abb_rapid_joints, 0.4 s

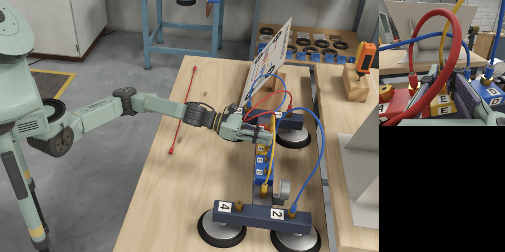R joints -35 79 75 109 149 35 -49, 849 -313 179, 71 -70 -9, -71 -71 0, 13. Torso joints 538. Base. Camera 182 -1110 1023, 34 70 -62, 90 -43 1
MoveAbsJ [-35.0,78.7,75.2,109.5,148.6,35.0,-49.4], vmax, fine, tool0;
g_MoveTo 13.3;
Set_torso [538.1];
Set_base [0.0,0.0,0.0];

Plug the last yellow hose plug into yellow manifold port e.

MoveAbsJ [-34.9,76.6,76.3,109.0,150.1,34.3,-48.7], vmax, fine, tool0;
g_MoveTo 0.4;
Set_base [-0.1,-0.2,0.0];
